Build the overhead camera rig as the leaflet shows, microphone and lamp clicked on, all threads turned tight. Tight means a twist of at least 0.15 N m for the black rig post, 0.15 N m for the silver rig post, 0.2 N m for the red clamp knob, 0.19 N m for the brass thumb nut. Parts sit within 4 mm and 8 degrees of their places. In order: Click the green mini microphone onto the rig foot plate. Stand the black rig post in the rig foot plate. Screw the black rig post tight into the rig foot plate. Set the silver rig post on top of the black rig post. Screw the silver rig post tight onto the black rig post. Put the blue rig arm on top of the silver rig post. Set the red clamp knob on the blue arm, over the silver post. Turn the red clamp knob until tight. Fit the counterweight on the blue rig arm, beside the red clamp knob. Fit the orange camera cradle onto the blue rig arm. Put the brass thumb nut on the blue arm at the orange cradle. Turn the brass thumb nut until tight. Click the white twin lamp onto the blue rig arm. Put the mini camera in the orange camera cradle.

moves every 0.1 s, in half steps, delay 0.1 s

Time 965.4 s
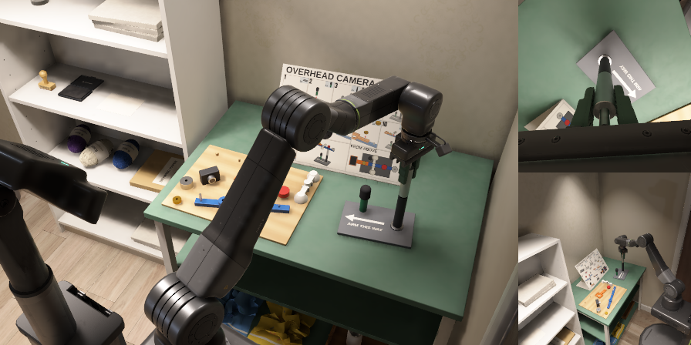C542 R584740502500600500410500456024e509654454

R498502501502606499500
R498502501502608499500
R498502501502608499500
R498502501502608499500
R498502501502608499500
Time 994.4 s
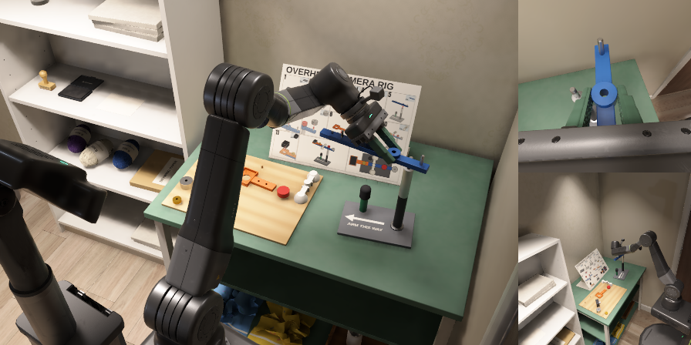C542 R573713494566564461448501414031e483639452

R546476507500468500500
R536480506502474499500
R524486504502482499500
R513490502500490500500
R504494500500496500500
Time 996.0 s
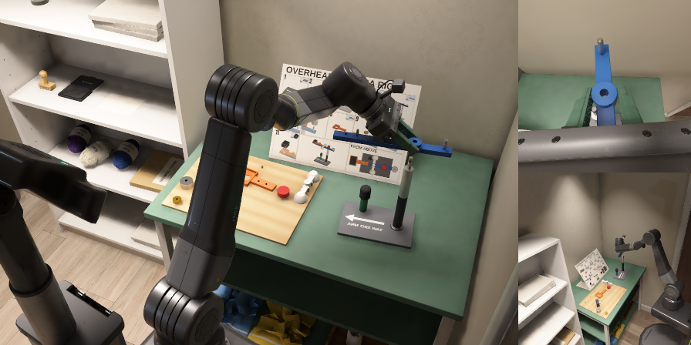C542 R584709496573564478471501404031e485637446

R506532522501500502500
R504538523
R502536515
R500528507
R498518501
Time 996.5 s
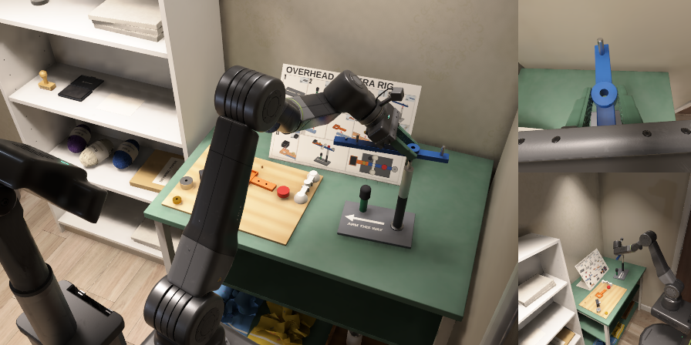C542 R585719501573565478471501404031e488641452

R499514498
R499510498498498501500
R499508498496500500500
R497506499492500502500
R497506499493500504500
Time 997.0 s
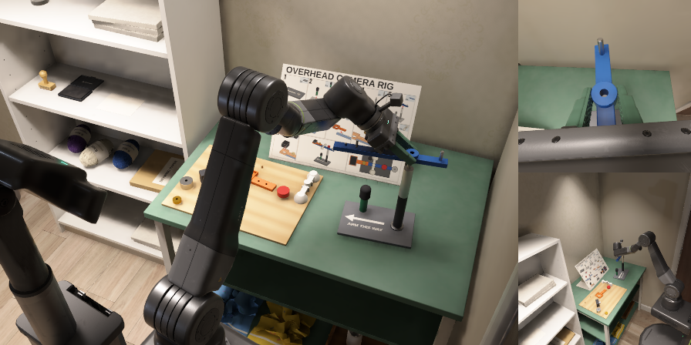C542 R585722501573565477471498404031e489642453

R499504498501500506500
R499502498511500507500
R498498497515500502500
R498498497515500493500
R496498498506500487500
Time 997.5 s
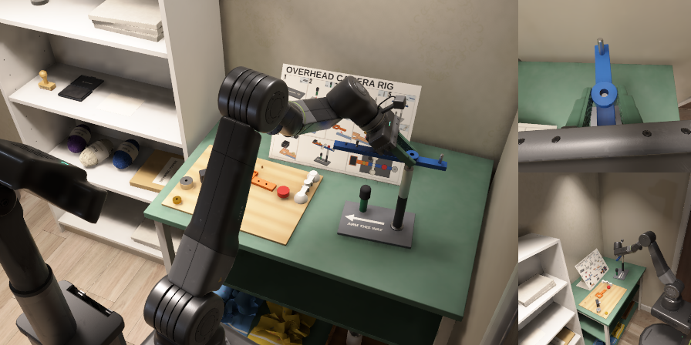C542 R585723501571568481472503404031e489642452

R497498499498500485500
R497498499489500490500
R497498499485500498500
R498498501488500507500
R500500500494502513500
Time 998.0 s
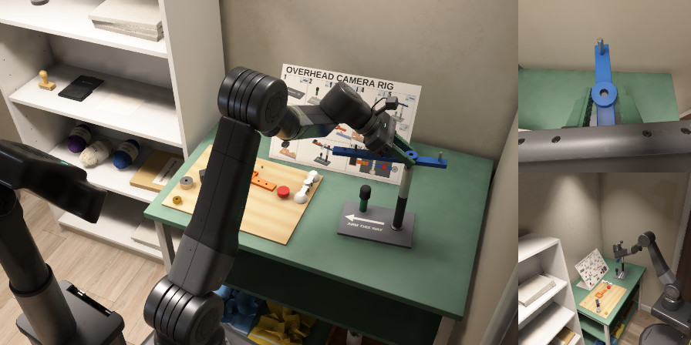C542 R585723501575562477472498404031e490643454

R499498498503502512500
R499498498510500505500
R498498497509500499500
R498502497504500495500
hold
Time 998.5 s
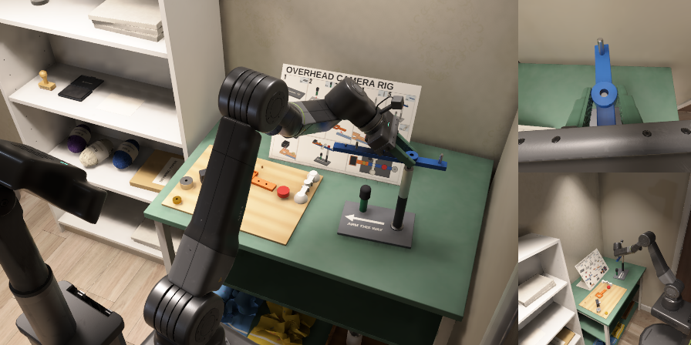C542 R585723501572566479471501404031e490642453

hold
R497498499
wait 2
R499502498
R499508498
R499516498
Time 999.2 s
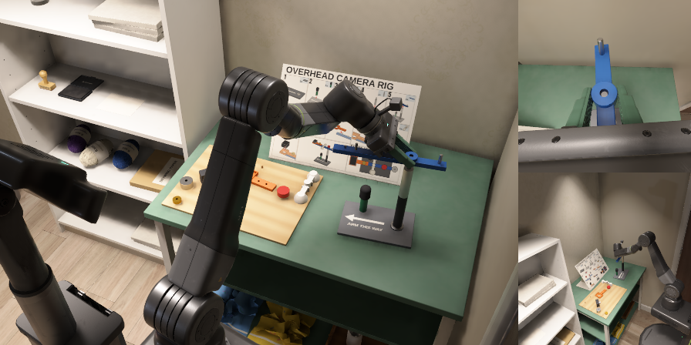C542 R585725501573565479471501404031e490643453

R496520498
R496518498
R499512498
R499506498500500500500
hold
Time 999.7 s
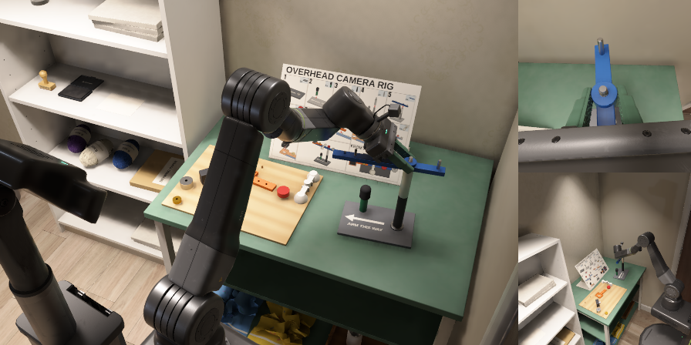C542 R585728501573564479471501404031e491644455

hold
R497502499
R497500499501500502518
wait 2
R497498499
R497496499500500500500
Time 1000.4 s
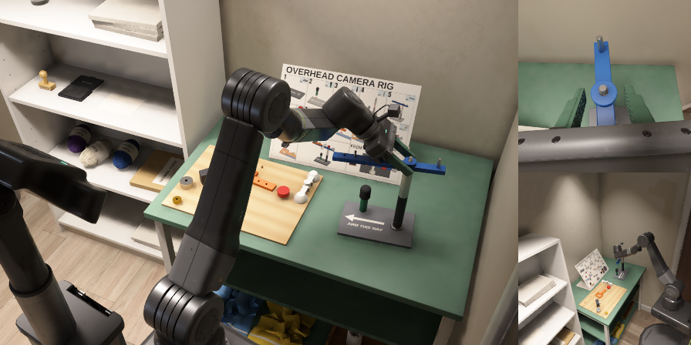C542 R585729501573565479471501404049e491644455

R499490498
R499482498
R499468498
R496456500
R486444504502500503500
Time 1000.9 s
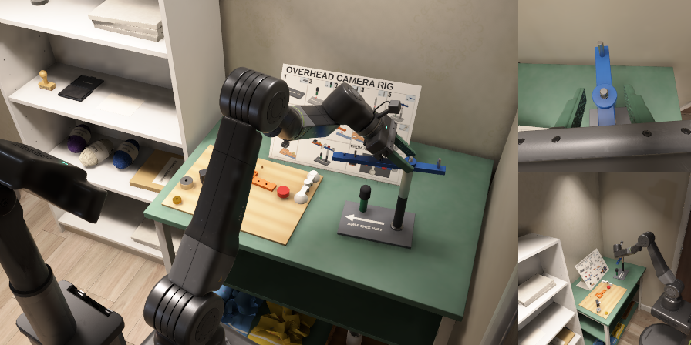C542 R585725501573565479471501404049e490643454

R475438508501500506500
R458436516502500511500
R442444523504500514500
R423454532506500517500
R412466536505500520500
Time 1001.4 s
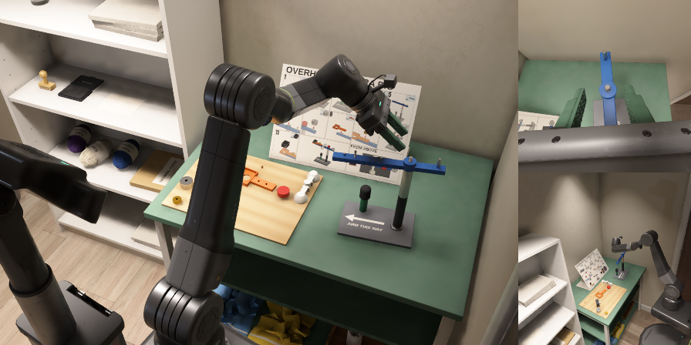C542 R574709506567572481471501404049e481637449

R405482540506500522500
R401498541506500522507
R403516540506500522500
R405530540506500522508
R410542537506500522500
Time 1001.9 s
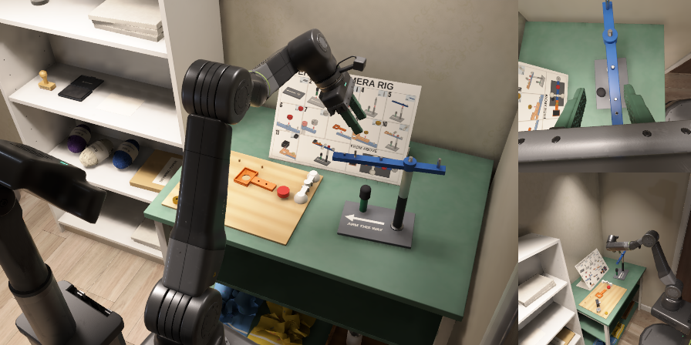C542 R551707516553583485472501404055e473635450

R414554535506500522500
R419566532506500522500
R427574530506498522500
R432580527508498521500
R437584524508500521500
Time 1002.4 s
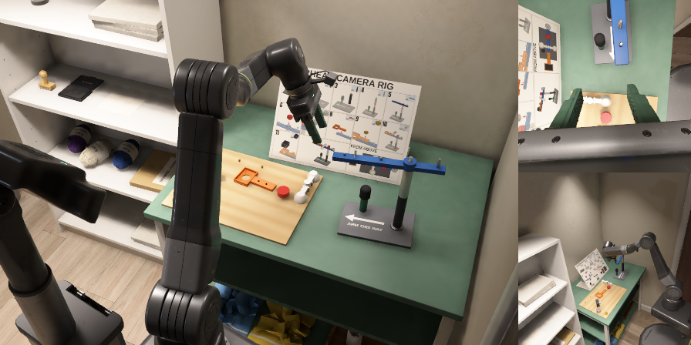C542 R527725527534594490472500404057e468638456

R445588521506500522500
R451592520506500522500
R455594518506500522500
R457594514506500522500
R463592513507500519500
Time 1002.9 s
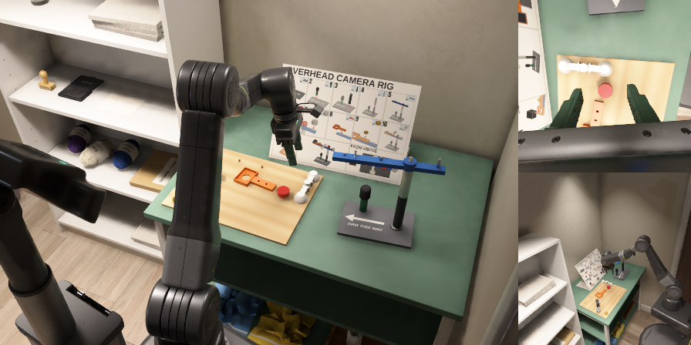C542 R513750533515599496472500404057e469645466

R469586511506500517500
R476570507505500516500
R484552505504498511500
R491532501502498508500
R495518499
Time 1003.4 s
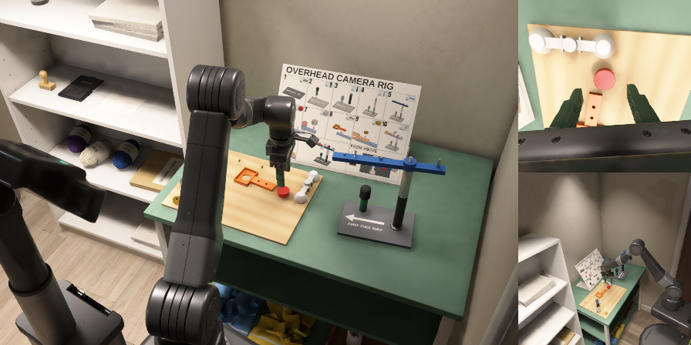C542 R506770536501600500473500404057e472652473

R497506499501500502500
hold
hold
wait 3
R503498498
hold
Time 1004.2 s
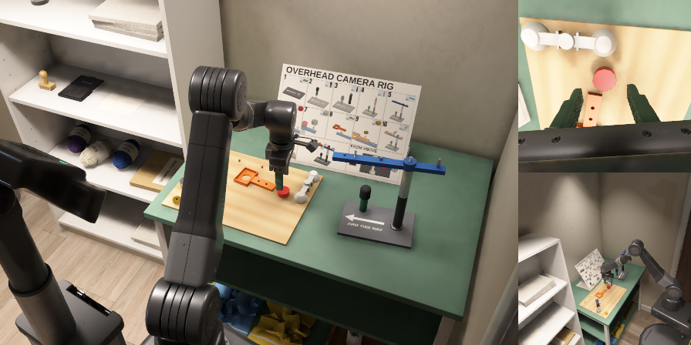C542 R506771536500600500473500404057e472652473

hold
hold
R499508498
R501520497
R501534497500502500500
R501542497
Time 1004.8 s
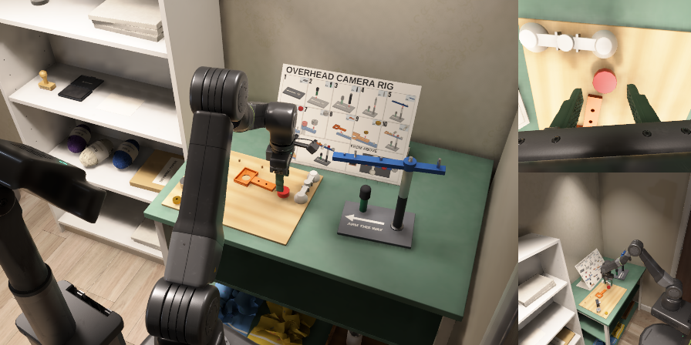C542 R506773536500600500473500404057e473653475

R501542497
R501534497
R501522497
R501512497
hold
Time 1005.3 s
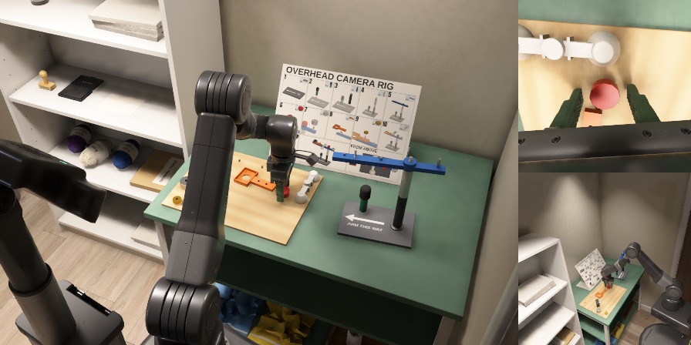C542 R506783536500600500472500404057e474659479

hold
R499498498500500500460
R499498498500500500460
R499498498500500500460
R501498497502500499460
R501498497503500501490
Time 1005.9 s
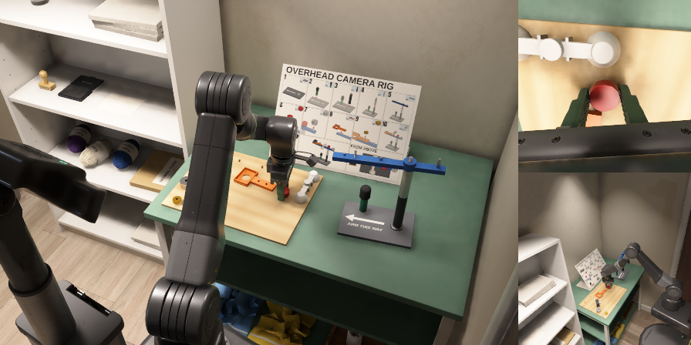C542 R506784536500600500472500404037e474658479

R499498498501500502490
R500498500500500500490
hold
hold
hold
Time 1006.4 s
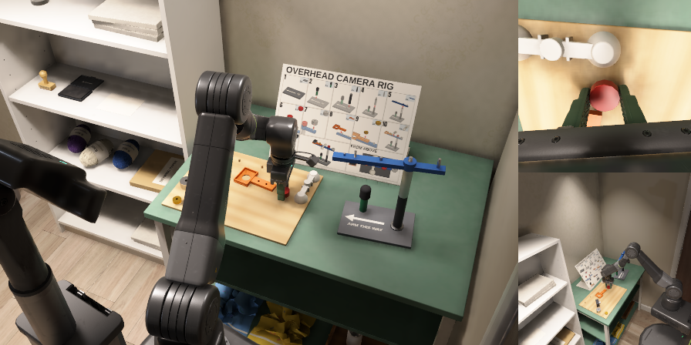C542 R506784536500600500472500404037e474658479

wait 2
R501492497
R500484496
R499468491
R499452482
R499436471
R497424460
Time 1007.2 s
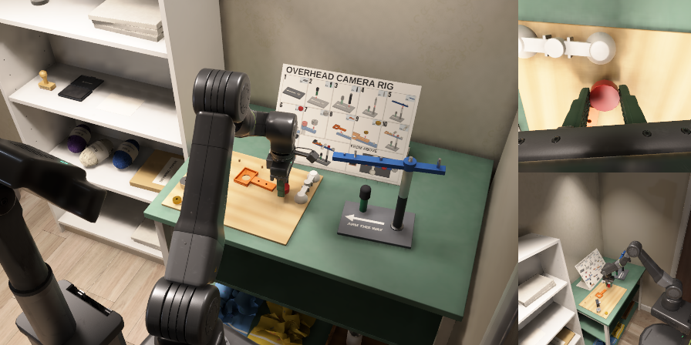C542 R506777534500600501472501404037e473654475

R499418447498498501500
R502418438498494501500
R509420434500488500500
R514422433500484500500
R524424434498480501500
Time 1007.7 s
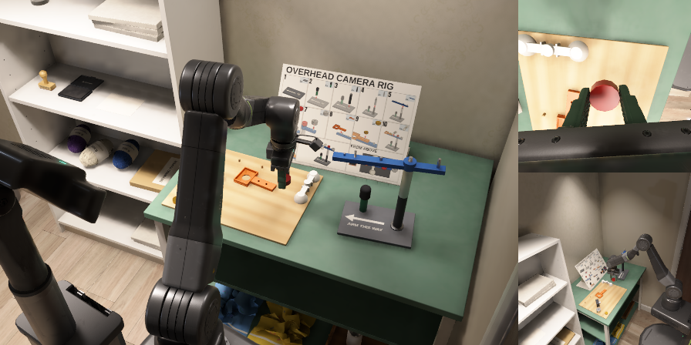C542 R507754518500600501478501402037e470636453

R532426437500478500500
R542428438500478500500
R547432439499476498500
R558438444499476498500
R565442449500476500500
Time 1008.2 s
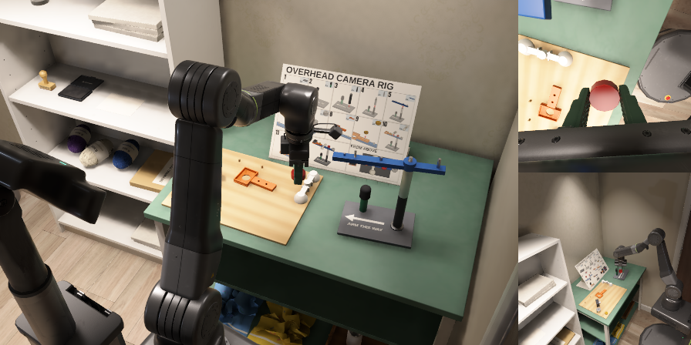C542 R517735502500600501499501400037e470629436

R574448456500478500500
R582454462499478498500
R589460473499476498500
R593466479500476500500
R596472489500478500500
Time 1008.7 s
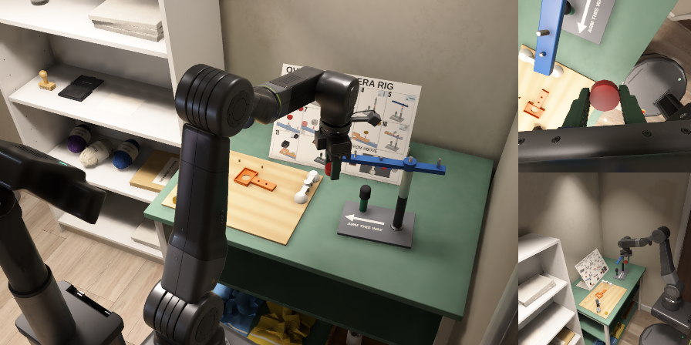C542 R539723492500600501521501402037e478629434

R598476497500478500500
R597482507499476498500
R595486515499476498500
R591490523502478499500
R581492526502480499500
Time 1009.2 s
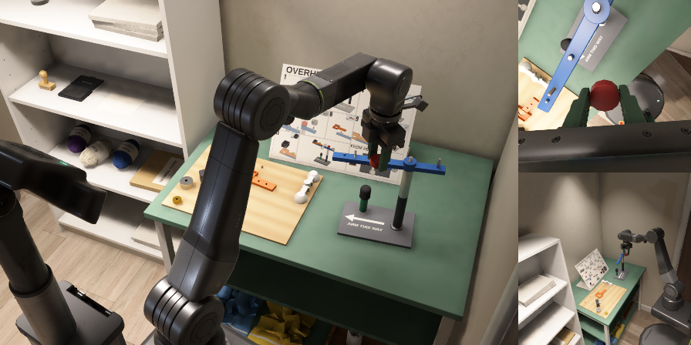C542 R563718493499600500540500408037e491636440

R566494524502484499500
R547496521500488500500
R529498513499492498500
R516498507501496497500
hold
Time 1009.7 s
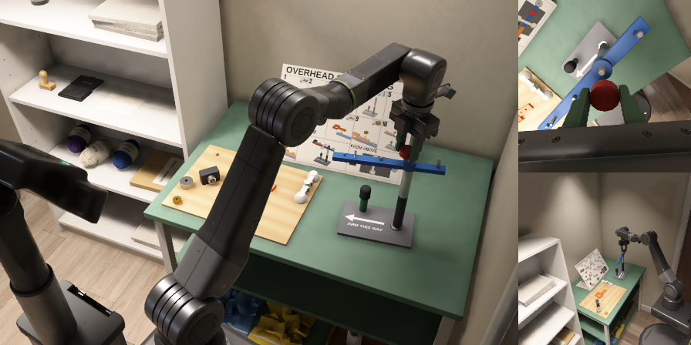C542 R580717499499600500552500415037e503646448

hold
hold
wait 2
R496498500
hold
hold
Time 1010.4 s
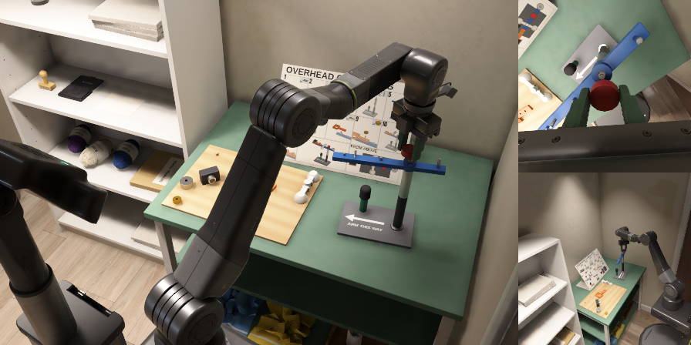C542 R581717499500600501552501415037e504647448

hold
R505500504
R511502510
R512508512498498501500
R510514508
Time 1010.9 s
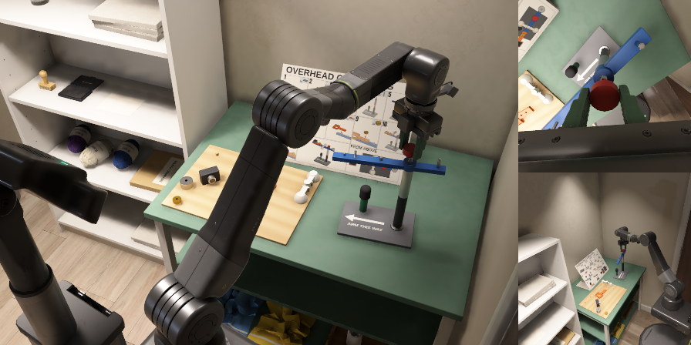C542 R582718501499600500553500415037e506649450

R505516504
R500516500
R496512498
R497510499
R497504499
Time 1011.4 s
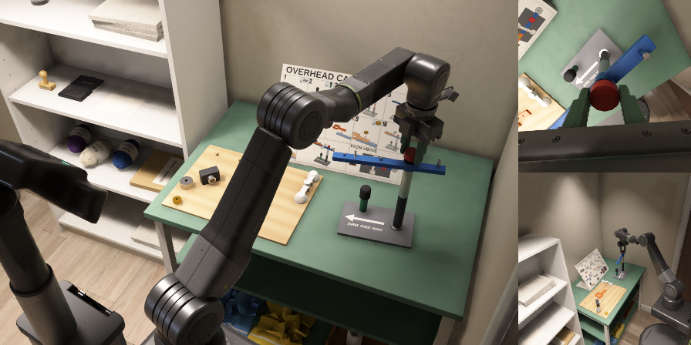C542 R583721502500600500553500415037e507650451

hold
hold
R497504499500544500500
R497502502500588500500
R497502502500604500500
R497502502500604500500
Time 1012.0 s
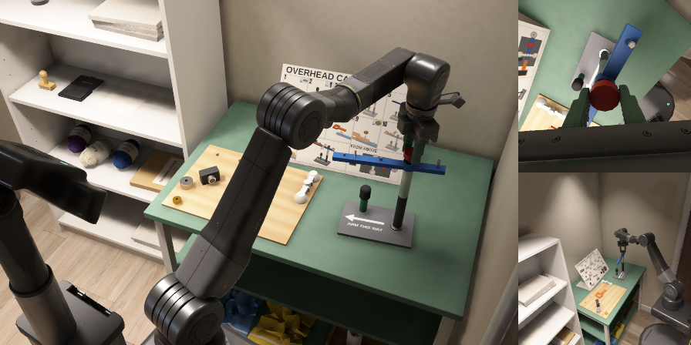C542 R583721502499600500506500400037e507651451

R497502499500606500500
R498502501500606500500
R498502501500606500500
R496502500500606500500
R496502500500606500500
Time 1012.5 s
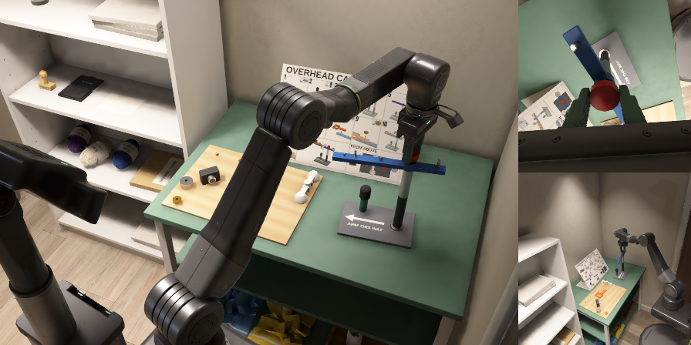C542 R583722502500600501421500439037e506650451

R498502501500606500500
R498502501500606500500
R497502499500606500500
R497502499500606500500
R497502499500606500500
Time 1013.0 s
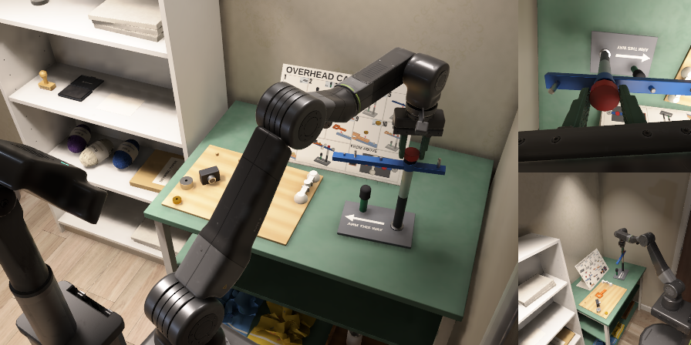C542 R584722502501600500405500532037e506650451

R497502499501606502500
R497502499501606502500
R497502499500606500500
R496502500500606500500
R497502499501606502500
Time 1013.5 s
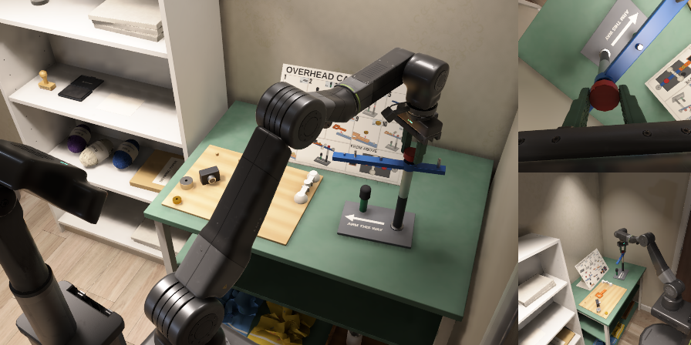C542 R584722502501600500473501596037e506650451

R497502499501606502500
R497502499501606502500
R496502500500606500500
R496502500500606500500
R497502499501606502500
